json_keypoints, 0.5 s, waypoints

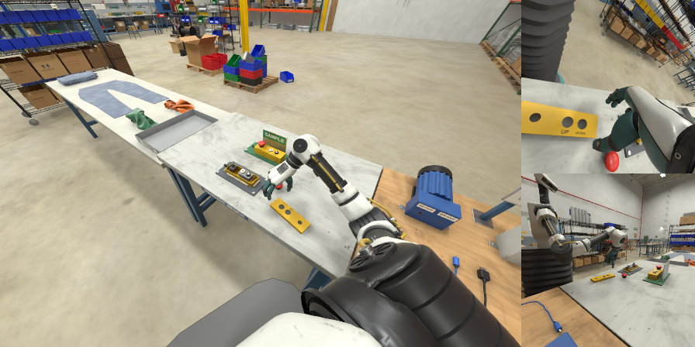R 408 -329 92, 1 -1 -100, 13 99 -1, 76, tips 15 1 124, 24 92 125, 6 92 125, -10 40 66, -21 39 60. Base. Head -30 45. Camera 64 -46 648, 61 -35 -71, -50 -87 0
{"arm": {"points": [406.9, -328.0, 212.1, 401.6, -376.8, 92.6, 414.1, -281.8, 91.6], "thumb": [15.1, 1.2, 124.5], "index": [23.6, 92.0, 125.3], "middle": [6.2, 92.0, 125.5], "ring": [-9.8, 40.1, 65.9], "little": [-21.3, 39.1, 59.5]}, "base": [0.0, 0.0, 0.000], "head": [-0.524, 0.786]}

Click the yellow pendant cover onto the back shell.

{"arm": {"points": [339.8, -344.7, 185.3, 350.1, -392.1, 65.5, 330.2, -298.1, 65.1], "thumb": [15.2, 1.0, 124.5], "index": [23.7, 92.2, 125.3], "middle": [6.2, 92.2, 125.5], "ring": [-9.7, 39.3, 65.2], "little": [-21.5, 39.1, 58.5]}, "head": [-0.521, 0.786]}
